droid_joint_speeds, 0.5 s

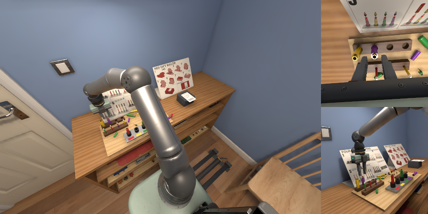R joints 4 43 32 84 -24 60 33, 604 171 112, 0 0 -100, 0 -100 0, 28. Torso joints 476. Base. Camera 1 107 689, 59 -37 -71, -53 -85 0

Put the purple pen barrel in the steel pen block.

[-0.02, 0.07, -0.04, 0.03, -0.03, -0.10, 0.02, 0.74, 0.000, 0.000, 0.000, 0.000]
